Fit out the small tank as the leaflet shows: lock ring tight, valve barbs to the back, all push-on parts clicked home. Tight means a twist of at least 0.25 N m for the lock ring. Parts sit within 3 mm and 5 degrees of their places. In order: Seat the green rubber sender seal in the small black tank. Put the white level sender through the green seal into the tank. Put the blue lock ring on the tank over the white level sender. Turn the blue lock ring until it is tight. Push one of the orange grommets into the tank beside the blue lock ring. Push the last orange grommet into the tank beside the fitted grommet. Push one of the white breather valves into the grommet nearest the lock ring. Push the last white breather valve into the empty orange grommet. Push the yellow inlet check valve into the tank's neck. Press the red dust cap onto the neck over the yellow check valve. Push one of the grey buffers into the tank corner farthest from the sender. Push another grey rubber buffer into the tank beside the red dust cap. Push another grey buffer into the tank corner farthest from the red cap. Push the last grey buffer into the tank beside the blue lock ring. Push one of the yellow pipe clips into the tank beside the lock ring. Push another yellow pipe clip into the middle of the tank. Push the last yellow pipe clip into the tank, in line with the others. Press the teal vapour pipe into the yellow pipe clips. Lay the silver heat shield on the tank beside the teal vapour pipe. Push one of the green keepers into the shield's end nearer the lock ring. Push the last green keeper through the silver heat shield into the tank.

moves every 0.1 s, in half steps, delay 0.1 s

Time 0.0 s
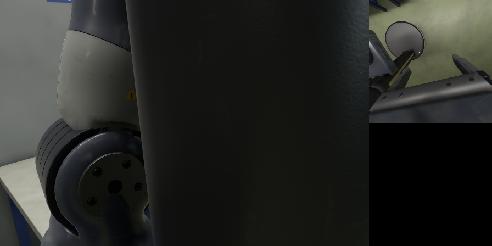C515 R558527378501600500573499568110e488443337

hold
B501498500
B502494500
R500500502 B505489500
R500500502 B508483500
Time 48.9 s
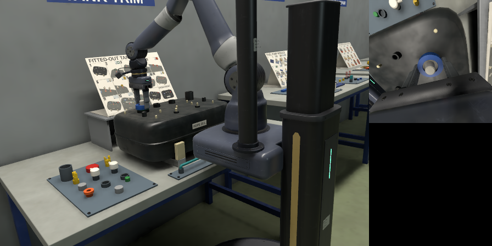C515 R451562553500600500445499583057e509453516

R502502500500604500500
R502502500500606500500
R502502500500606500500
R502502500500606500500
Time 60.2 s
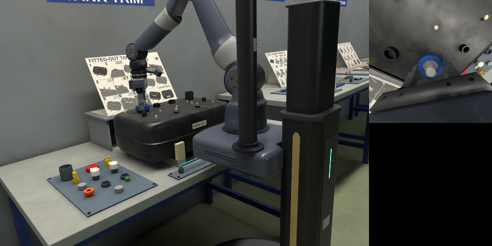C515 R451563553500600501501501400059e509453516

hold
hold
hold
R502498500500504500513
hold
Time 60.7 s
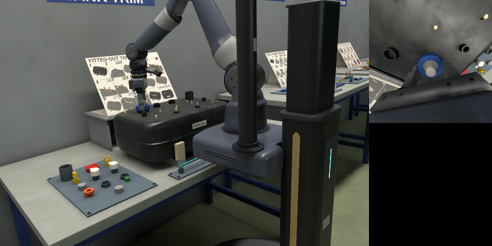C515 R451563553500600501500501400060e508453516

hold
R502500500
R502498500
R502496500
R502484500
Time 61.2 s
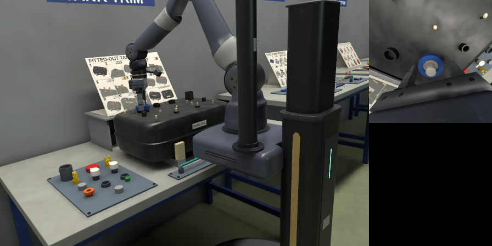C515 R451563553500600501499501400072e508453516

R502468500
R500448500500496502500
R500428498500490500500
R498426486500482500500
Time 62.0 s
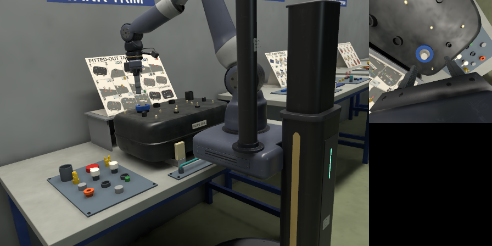C515 R449544546499600501519501402072e516448509

R475506434500464500500
R475512434500462500500
R475514434498462500500
R475516436498464500500
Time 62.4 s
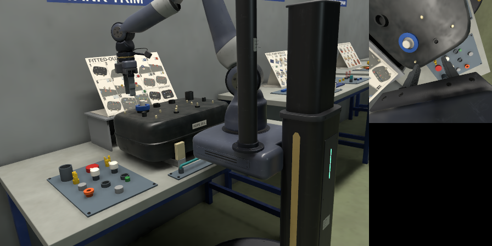C515 R443545532499600501545502411053e514448505

R475518436500464500500
R475518436500464500500
R477518438498464500500
R477520438498464502500
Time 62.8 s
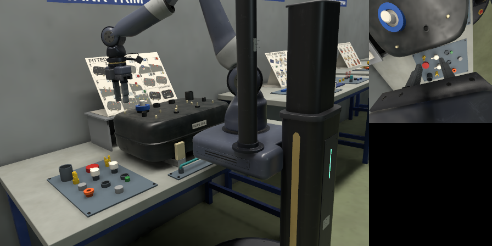C515 R437549518500600501568501427046e509449501

R477522438500462502500
R477524438500464500500
R477524438500464500500
R477526440498464500500
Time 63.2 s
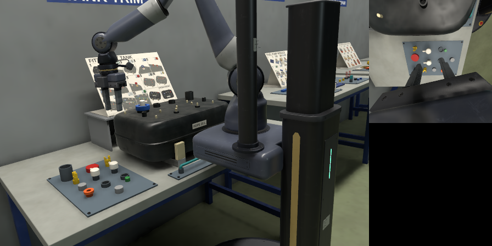C515 R431554505499600501585501448046e504452496

R477528440498462500500
R477530442500464500500
R477532442500464502500
R479534444498464502500
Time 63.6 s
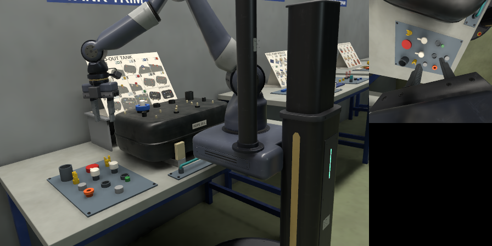C515 R425560491500600501596500474046e497456491

R479538444498464500500
R481540448500464500500
R481542450500464500500
R481546452500462502500
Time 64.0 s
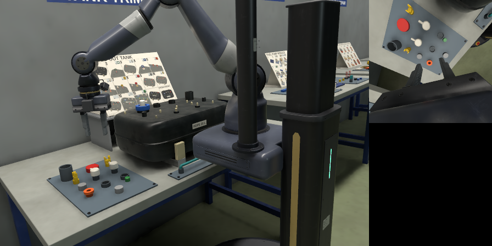C515 R420569479500600501600500501046e490461486

R483548454498464502500
R485552460498464500500
R487556464500464500500
R490560468500464500500
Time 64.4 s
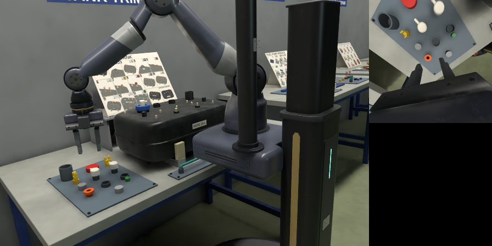C515 R417578470499600500597501525046e483469481

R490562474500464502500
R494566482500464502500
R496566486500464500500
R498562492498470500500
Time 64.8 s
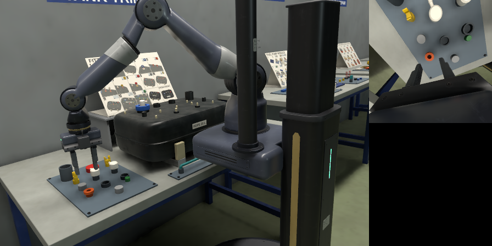C515 R414592464499600501586500551046e476478476

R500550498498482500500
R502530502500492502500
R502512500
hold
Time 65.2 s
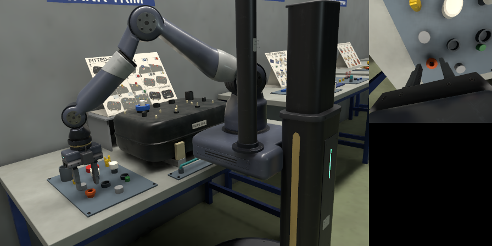C515 R413605462499600500575501566046e471485475

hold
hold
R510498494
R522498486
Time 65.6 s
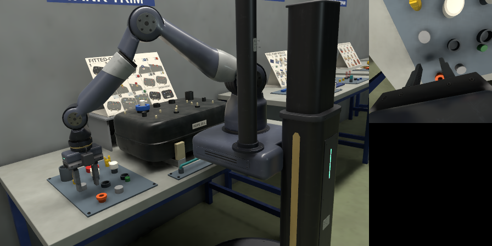C515 R413605462499600500575501566046e471485475

R536498475
R544498465
R547502463
R544508467
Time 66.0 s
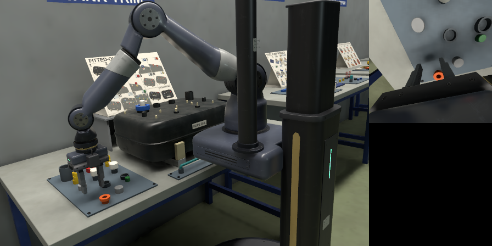C515 R420605457499600500575501566046e474482471

R528516482
R512520494
R502516500
hold
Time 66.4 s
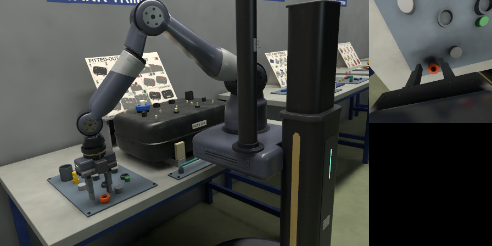C515 R426608452499600500575501566046e475482468

hold
R500498502500500500460
R500498502500500500460
R502498502500500500460
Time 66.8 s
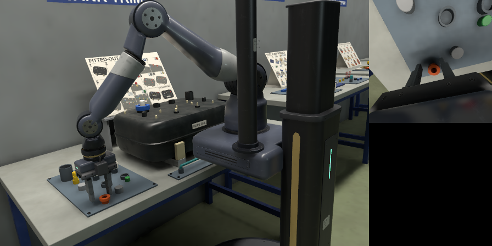C515 R426609452499600500575501566046e475483468

R502498500500500500466
hold
hold
R502500502
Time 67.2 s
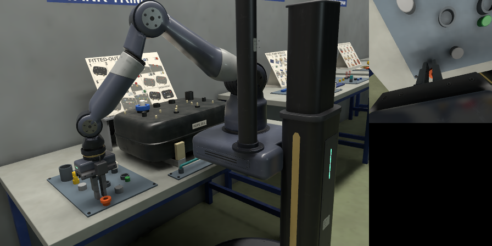C515 R426609452499600500575501566007e475482468

hold
hold
hold
R502486500
R502474500500500500540
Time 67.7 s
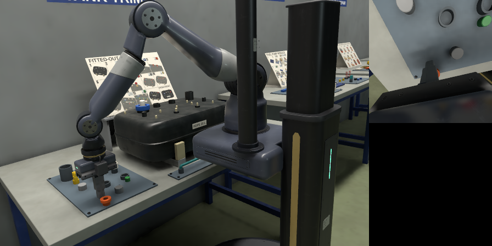C515 R426609452499600500575501566000e475483468

R500460500498500500540
R500452502498500500540
R502456502500500500535
R502468500
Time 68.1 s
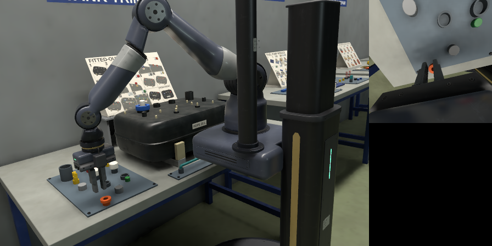C515 R426602452499600500575501566020e478478469

R502484500
hold
hold
R508508494
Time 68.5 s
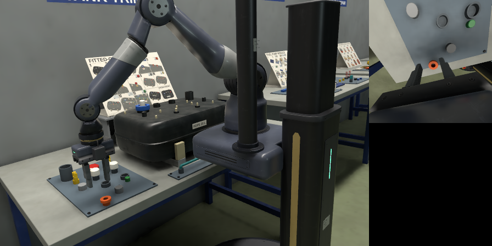C515 R426597452499600500575501566046e480475470

R516520486
R524534478
R526542474
R518540482
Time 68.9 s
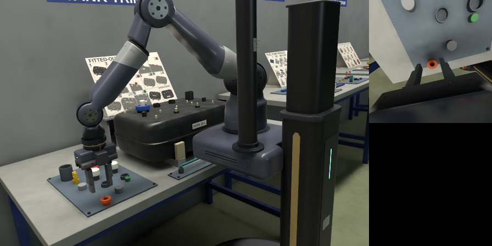C515 R428602450499600500575501566046e479477467

R508534496
R502518500
hold
hold
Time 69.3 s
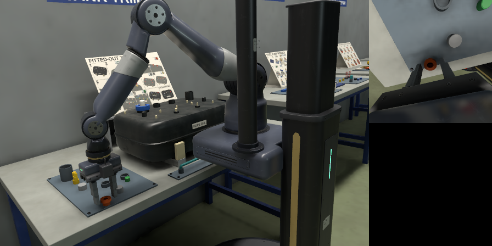C515 R431609447499600500575501566046e477481464

R502498502500500500460
R502498502500500500460
R502498502500500500460
R502498500500500500465
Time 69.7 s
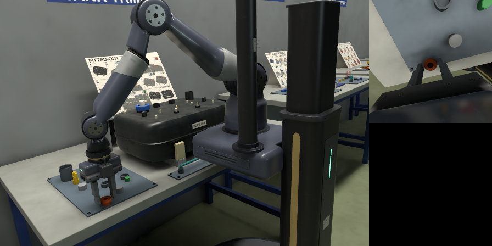C515 R431609447499600500575501566040e477481464

hold
R500500500
hold
hold
